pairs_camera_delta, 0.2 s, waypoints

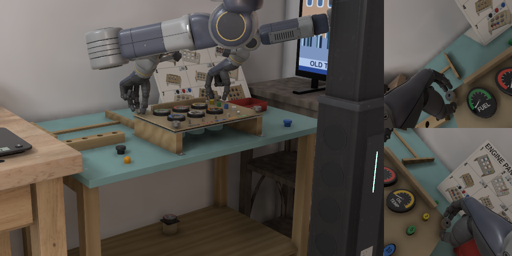R 91 -113 1885, 0 96 27, -81 -16 57, 32, tips 15 23 124, 24 70 125, 7 70 125, -10 40 66, -21 39 60. L -166 -62 1700, 0 96 27, 58 23 -78, 32, tips 15 -23 124, 24 -70 126, 7 -71 126, -10 -40 66, -21 -39 59. Base. Camera 500, 1 -96 -27

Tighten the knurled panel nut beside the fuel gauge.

R: position x=-1 y=-1 z=+1 rotation rx=+0.2 ry=-16.0 rz=-4.1 grip=-1 thumb thumb_x=+0 thumb_y=-1 thumb_z=+0 index index_x=+0 index_y=+0 index_z=+0 middle middle_x=+0 middle_y=+0 middle_z=+0 ring ring_x=+0 ring_y=+0 ring_z=+0 little little_x=+0 little_y=+0 little_z=+0 | L: position x=+0 y=+0 z=+1 rotation rx=+0.1 ry=-16.3 rz=-4.7 grip=+1 thumb thumb_x=+0 thumb_y=+0 thumb_z=+0 index index_x=+0 index_y=+0 index_z=+0 middle middle_x=+0 middle_y=+0 middle_z=+0 ring ring_x=+0 ring_y=+0 ring_z=+0 little little_x=+0 little_y=+0 little_z=-1 | base forward=+0 left=+0 turn_left=+0.0
